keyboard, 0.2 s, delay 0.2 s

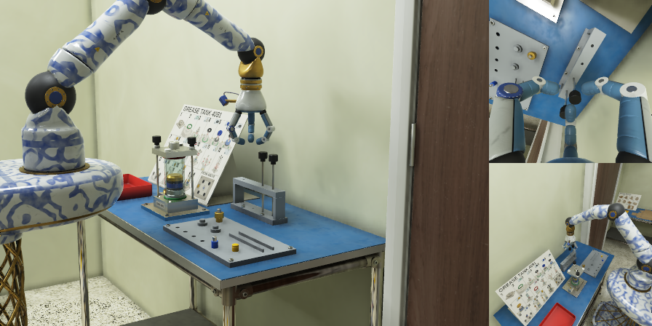R 17 276 1749, 0 100 0, 88 1 47, 37, tips 0 -27 133, 23 13 133, -22 13 132. Base. Camera 472, 0 19 98, 100 0 0

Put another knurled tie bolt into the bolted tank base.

> d6 f1 s2 q4 x1
